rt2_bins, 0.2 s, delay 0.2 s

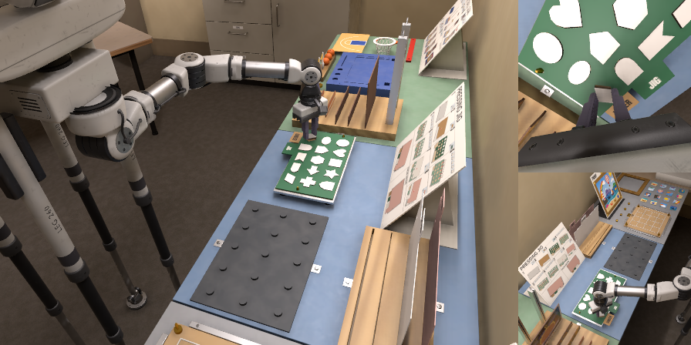R 595 508 47, 0 0 -100, -57 -82 0, 25. Base. Camera 896 -564 786, -33 70 -63, 93 37 -8

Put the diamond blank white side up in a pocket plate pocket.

0 128 128 125 127 130 128 255 128 128 128
